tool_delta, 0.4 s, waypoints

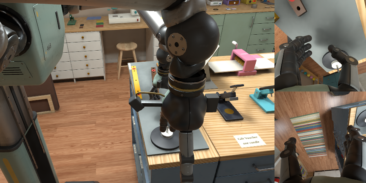R 78 340 306, 0 100 -1, -2 1 100, 126, tips 0 -75 145, 23 74 147, 0 74 147, -23 74 147. L 106 586 827, -1 100 2, 84 2 -54, 43, tips 0 30 144, 23 -30 147, 0 -31 147, -23 -30 146. Base. Camera 1544, -1 54 84, 100 2 0

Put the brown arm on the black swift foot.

R500501500i500500500 L622413501500499461503t500503500i500499500m500501500r500499500 B500500500
